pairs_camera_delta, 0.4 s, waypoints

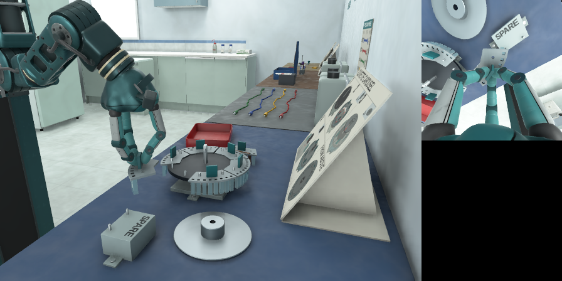R -138 30 575, 4 95 31, -100 6 -5, 1, tips 0 -13 152, 5 3 152, -5 3 151. Camera 350, 0 -95 -33

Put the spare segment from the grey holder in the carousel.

position x=+37 y=-23 z=+60 rotation rx=+0.4 ry=-24.9 rz=-7.8 grip=+28 thumb thumb_x=+0 thumb_y=+25 thumb_z=-15 index index_x=-30 index_y=-18 index_z=-27 middle middle_x=+29 middle_y=-17 middle_z=-26
